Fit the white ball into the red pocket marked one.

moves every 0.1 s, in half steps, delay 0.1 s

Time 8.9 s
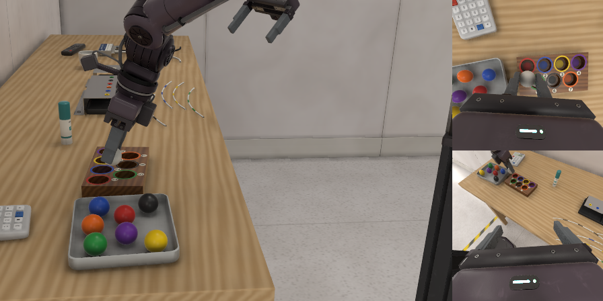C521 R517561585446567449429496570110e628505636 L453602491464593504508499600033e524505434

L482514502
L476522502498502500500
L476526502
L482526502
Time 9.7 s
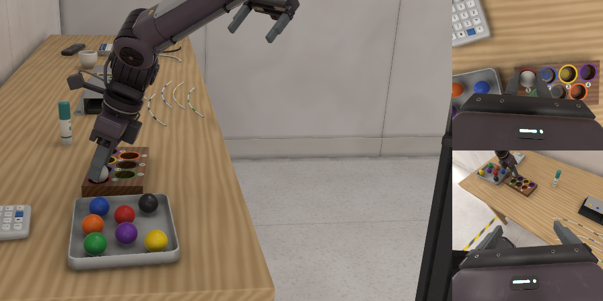C521 R517561585446567449429496570110e628505636 L446611491464593503509500600033e521510442

hold
hold
hold
L502496500500500500527
hold
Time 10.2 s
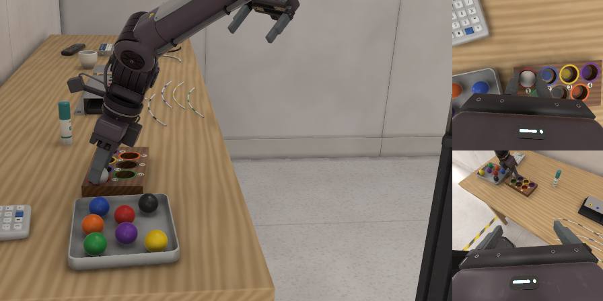C521 R517561585446567449429496570110e628505636 L446612492464593503509500600033e521511442

hold
hold
hold
hold
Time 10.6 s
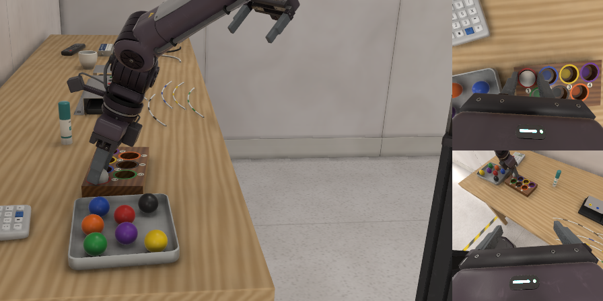C521 R517561585446567449429496570110e628505636 L446612492465593503509500600049e521510442

hold
hold
L504488500
L510466499
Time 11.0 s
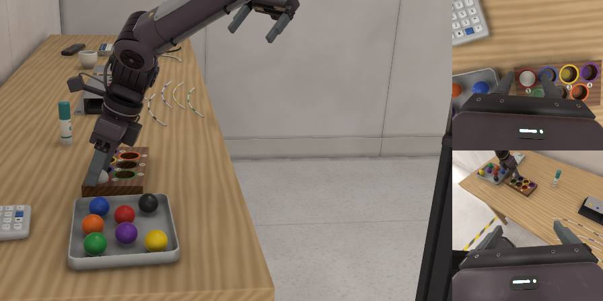C521 R517561585446567449429496570110e628505636 L446612492465593503509500600060e521510442

L518444498
L526430496
L530426497
L530428497e509472469
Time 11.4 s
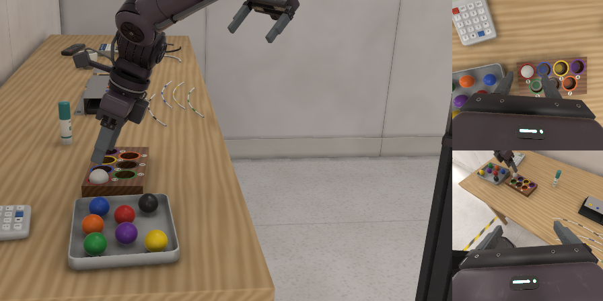C521 R517561585446567449429496570110e628505636 L450599491464593503509500600060e522506436

L528438497e508478475
L524454498
L518470498
hold
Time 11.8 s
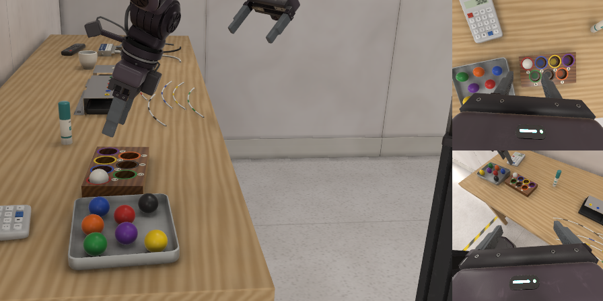C521 R517561585446567449429496570110e628505636 L455587491464593503509500600060e524499429

hold
hold
hold
hold
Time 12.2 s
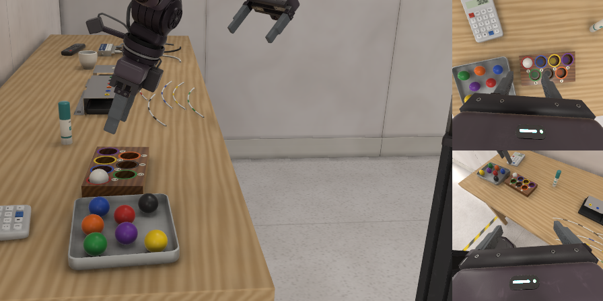C521 R517561585446567449429496570110e628505636 L456587491464593503509500600060e524498428

hold
hold
hold
hold
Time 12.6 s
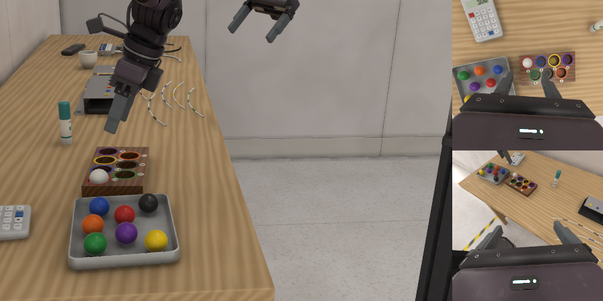C521 R517561585446567449429496570110e628505636 L456586491465593503509500600060e524499428

hold
hold
hold
hold
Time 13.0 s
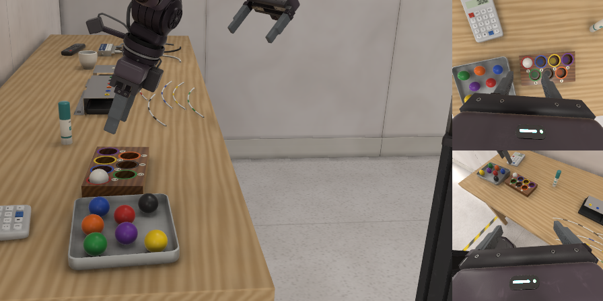C521 R517561585446567449429496570110e628505636 L456587491465593503509500600060e524499428

done
